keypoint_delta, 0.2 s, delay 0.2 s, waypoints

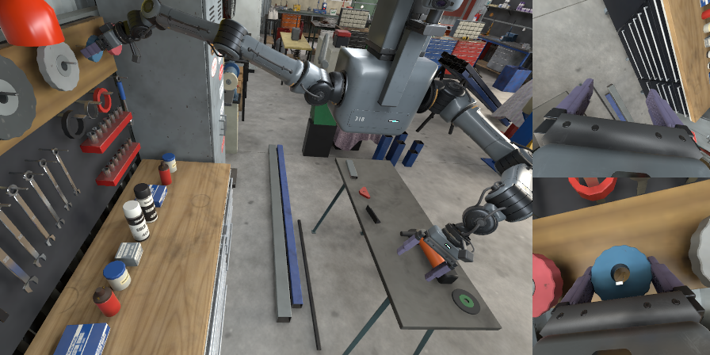R -614 286 1016, -89 45 -2, 2 0 -100, 89. L 506 646 422, -48 87 -11, -74 -34 58, 94. Base. Camera 989, 5 64 77, 100 -9 0

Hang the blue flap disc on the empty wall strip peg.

R500500500499499505499500496 L500500500 B500500500
